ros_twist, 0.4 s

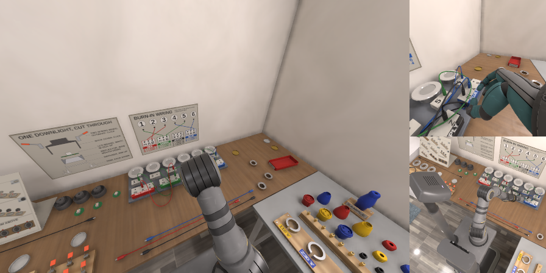R 560 -146 126, 70 0 -72, 5 -100 5, 11, tips 14 23 91, 14 56 92, 5 37 62. Base. Camera 20 122 757, 75 -34 -57, -42 -91 0

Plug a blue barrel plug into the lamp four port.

twist: {linear: {x: -0.061, y: 0.189, z: 0.019}, angular: {x: -0.06, y: 0.09, z: 0.71}}
gripper: {position: 0.012}
thumb: {thumb_x: 0.000, thumb_y: 0.000, thumb_z: 0.000}
index: {index_x: 0.000, index_y: 0.000, index_z: 0.000}
middle: {middle_x: 0.000, middle_y: 0.000, middle_z: 0.000}
cmd_vel: {linear: {x: 0.000, y: 0.000}, angular: {z: 0.000}}
